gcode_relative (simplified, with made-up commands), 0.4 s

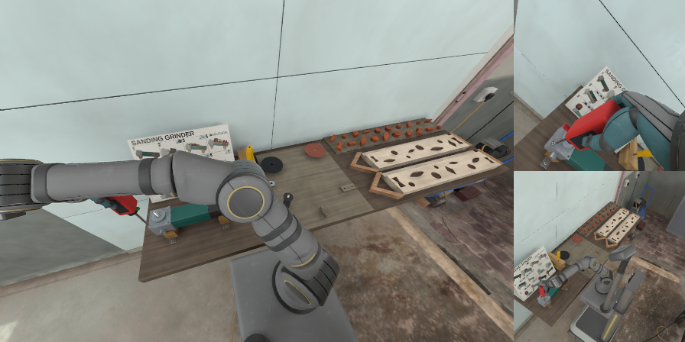R 342 430 291, -1 0 -100, 100 -2 -1, 36, tips 12 14 105, 17 62 105, 3 63 105. Base. Camera 14 140 674, 63 -17 -76, -27 -96 0

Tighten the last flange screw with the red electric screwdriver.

G91 G1 X-1.3 Y1.7 Z-5.7 A0.0 B0.0 C0.0 S20.4
